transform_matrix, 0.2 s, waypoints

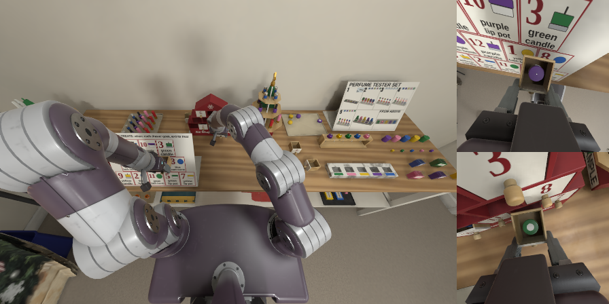R 589 44 90, 39 -5 -92, -14 -99 0, 52. L 307 292 192, 26 -1 -97, 0 -100 1, 52. Base. Head 0 57. Camera 12 1 788, 54 0 -84, 0 -100 0
right matrix: 0.911 -0.137 0.389 0.589 -0.126 -0.991 -0.053 0.044 0.393 -0.001 -0.920 0.090; gripper: 0.052
left matrix: 0.967 0.002 0.255 0.307 0.004 -1.000 -0.005 0.292 0.255 0.006 -0.967 0.192; gripper: 0.052
base: 0.000 0.000 0.000
head: -0.001 0.994

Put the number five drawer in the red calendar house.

right matrix: 0.951 -0.025 0.309 0.598 -0.025 -1.000 -0.004 0.039 0.309 -0.004 -0.951 0.094; gripper: 0.042
left matrix: 0.969 -0.005 0.249 0.307 -0.004 -1.000 -0.003 0.291 0.249 0.002 -0.969 0.192; gripper: 0.042
head: 0.006 0.994
